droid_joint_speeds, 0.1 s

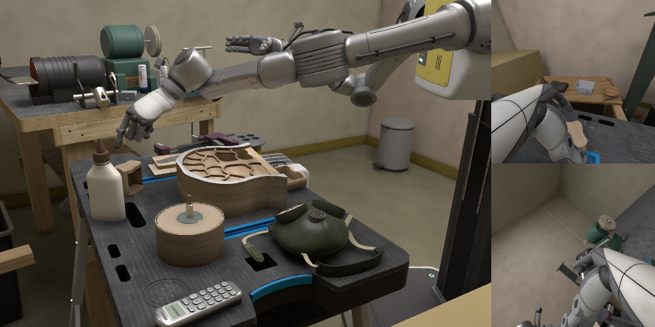R joints 10 40 5 114 -117 27 -109, 625 -241 335, 49 87 1, 87 -49 11, 104, tips 9 -10 133, 25 112 135, 7 113 135, -11 113 131. L joints 75 26 -81 57 38 -68 134, 903 141 139, 43 -24 -87, -47 -88 1, 54, tips 11 -2 134, 16 -97 136, 7 -47 80, -11 -43 71. Torso joints 695. Camera 604 1146 458, 1 -93 -36, -100 -2 0

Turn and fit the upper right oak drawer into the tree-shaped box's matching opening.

[0.00, 0.00, 0.00, 0.00, 0.01, 0.00, 0.00, 0.00, 0.000, 0.000, 0.000, 0.000, 0.000, 0.000, 0.000, 0.000, 0.000, 0.000, 0.000, 0.000, -0.07, -0.08, -0.02, -0.21, -0.03, 0.16, -0.03, 0.51, 0.004, -0.060, 0.006, 0.000, 0.052, 0.003, 0.008, 0.000, -0.015, -0.008, 0.000, -0.015, -0.001]
